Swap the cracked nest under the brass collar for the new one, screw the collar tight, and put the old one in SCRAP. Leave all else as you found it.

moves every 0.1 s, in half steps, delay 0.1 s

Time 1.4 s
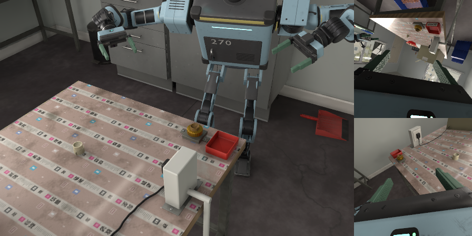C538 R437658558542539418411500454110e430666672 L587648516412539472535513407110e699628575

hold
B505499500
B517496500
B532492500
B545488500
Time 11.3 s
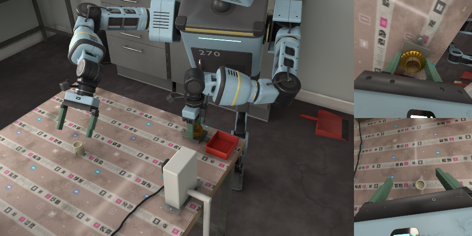C538 R404682466473573437408500540110e406624575 L507703487501600501542499591057e583661490

hold
L500500500500502500500
L500500500500510500500
L500500500500548500500
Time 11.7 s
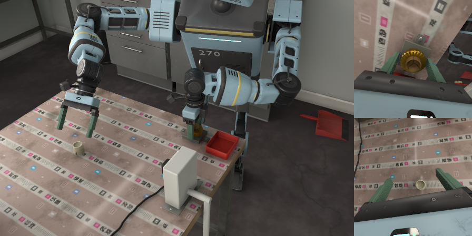C538 R404682466473573437408500540110e406624575 L507703486501600501544499590067e583661490

L500500500500588500500
L500498500500608500500
L500498500500612500500
L500500500500612500500
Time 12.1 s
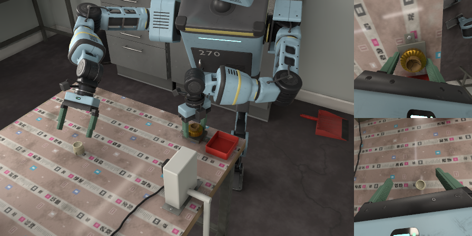C538 R404682466473573437408500540110e406624575 L507702486501600501593499537067e583658490

L500500500500612500500
L500498500500612500500
L500500502500614500500
L500500500500614500500
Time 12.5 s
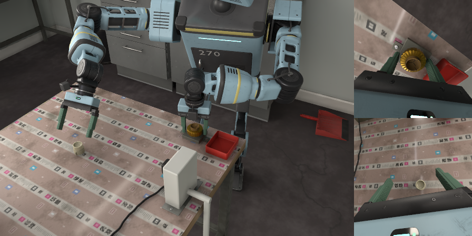C538 R404682466473573437408500540110e406624575 L507702487501600501590500456067e584655489

L500500500500612500500
L500500500500612500500
L500500500500614500500
L500500500500614500500
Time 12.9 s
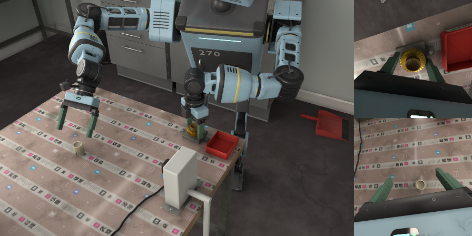C538 R404682466473573437408500540110e406624575 L507702487501600500528500404067e584653489

L500500500500614500500
L500500500500612500500
L500500500500614500500
L500500500502614500500
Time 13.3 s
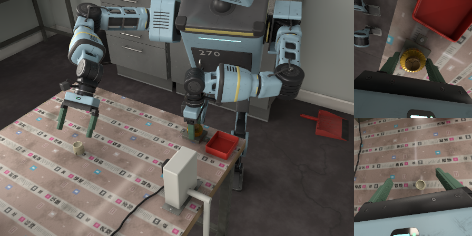C538 R404682466473573437408500540110e406624575 L507702487500600500447500415067e584651488

L500500500502614500500
L500500500500614500500
L500500500500614500500
L500500500500614500500
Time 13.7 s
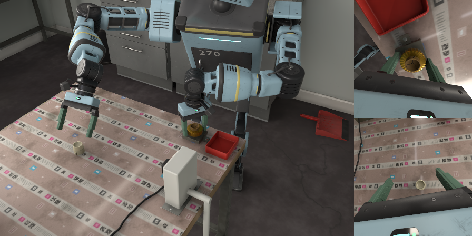C538 R404682466473573437408500540110e406624575 L507702487501600501402501482067e584650488

L500500500500612500500
L500500500500614500500
L500500500500614500500
L500500500500614500500
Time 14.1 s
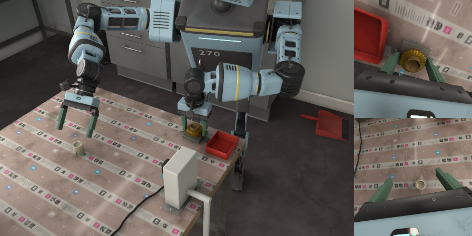C538 R404682466473573437408500540110e406624575 L507702487501600500421500561067e584648488

L500500500500606500500
L500500500500566500500
L500500500500524500500
hold
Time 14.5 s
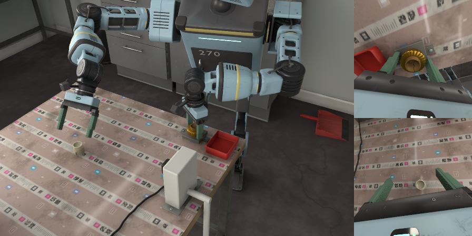C538 R404682466473573437408500540110e406624575 L507702487500600500461500592067e584648488

L500500500500500500500
hold
L500500500500500500478
hold
hold
